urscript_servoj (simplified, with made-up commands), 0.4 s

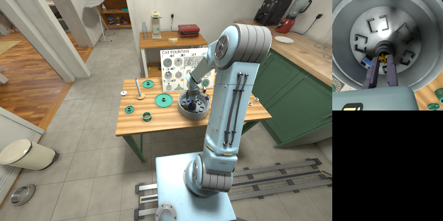R joints 14 29 11 117 -35 47 -58, 483 -68 922, -9 -15 -98, -87 49 0, 18. Torso joints 512. Base. Camera 14 175 1491, 60 -7 -80, -12 -99 0
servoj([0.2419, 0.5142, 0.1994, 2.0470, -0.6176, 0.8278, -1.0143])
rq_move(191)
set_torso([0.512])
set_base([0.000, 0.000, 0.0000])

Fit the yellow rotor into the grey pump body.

servoj([0.2371, 0.5298, 0.1934, 2.0536, -0.6210, 0.8020, -0.9948])
rq_move(255)
